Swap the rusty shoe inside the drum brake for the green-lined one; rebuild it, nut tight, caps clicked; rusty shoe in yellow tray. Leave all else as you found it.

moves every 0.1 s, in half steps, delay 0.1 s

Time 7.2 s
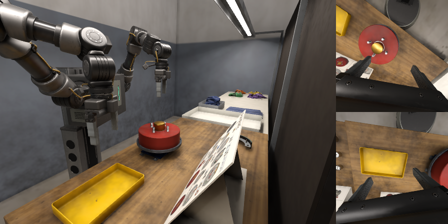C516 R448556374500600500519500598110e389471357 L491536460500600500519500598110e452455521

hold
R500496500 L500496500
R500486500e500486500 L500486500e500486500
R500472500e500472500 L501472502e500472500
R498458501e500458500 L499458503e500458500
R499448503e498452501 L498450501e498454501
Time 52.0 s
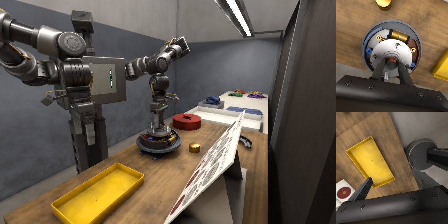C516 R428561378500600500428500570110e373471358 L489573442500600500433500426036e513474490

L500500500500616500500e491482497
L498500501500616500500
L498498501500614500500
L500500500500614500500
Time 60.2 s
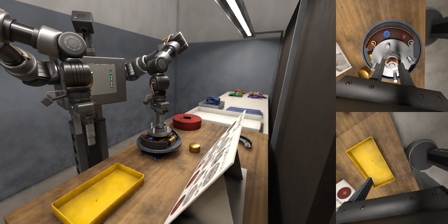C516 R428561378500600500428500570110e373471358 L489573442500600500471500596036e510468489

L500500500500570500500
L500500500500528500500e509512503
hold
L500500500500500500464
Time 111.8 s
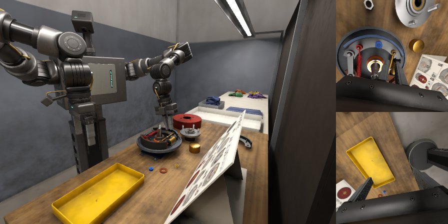C516 R428561378500600500428500570110e373471358 L502578445519598488583478449016e519480496

hold
hold
L499500498
hold
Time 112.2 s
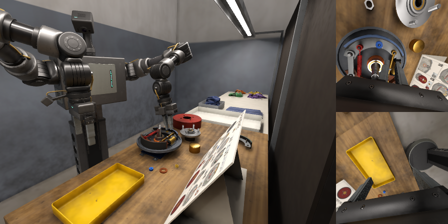C516 R428561378500600500428500570110e373471358 L502578445519598489583478449016e519480496

hold
hold
L503520498
L508536495499500498500
L508544495
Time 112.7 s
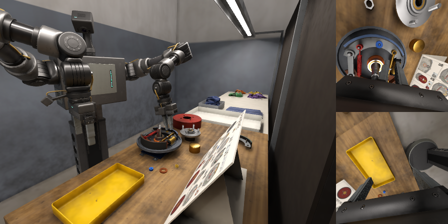C516 R428561379500600500428500570110e373471358 L502580444519598488583478450016e519483495

L508538495e503524491
L503522498e501512494
L502506499e499502498
hold
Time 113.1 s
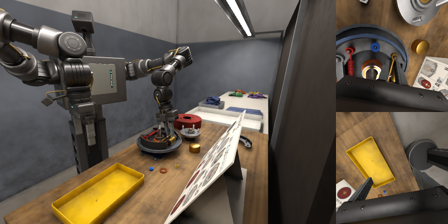C516 R428561378500600500428500570110e373471358 L504587443519597488583477450016e519486493

hold
hold
L501500502500500500484
hold
L498500501
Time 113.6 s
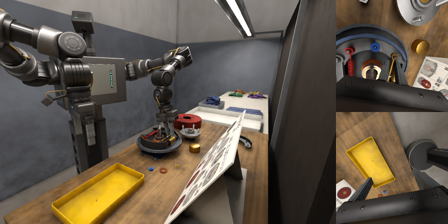C516 R428561378500600500428500570110e373471358 L504587444520597488583477450012e520486494

hold
hold
hold
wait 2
L500478500
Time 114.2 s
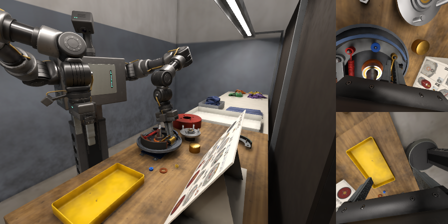C516 R428561378500600500428500570110e373471358 L504587444520597488583477450008e519486493

L500454500
L504430500500498500500
L513422501500494500500
L542436506500484500500
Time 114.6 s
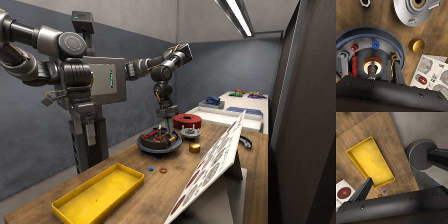C516 R428561378500600500428500570110e373471358 L505575444520597488584477451008e518478497

L574458507500472500500e504476533
L599494510501462502500e512504526
L611518510500458500500e515522516
L615536512500456500500e515534509
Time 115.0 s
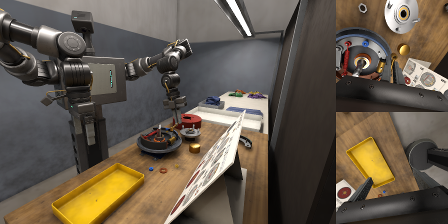C516 R428561379500600500428500570110e373471358 L522571445521598494593478472008e521477503

L615534509499458498500
L612534511499458498500
L612536511499456498500
L606542510499458498500
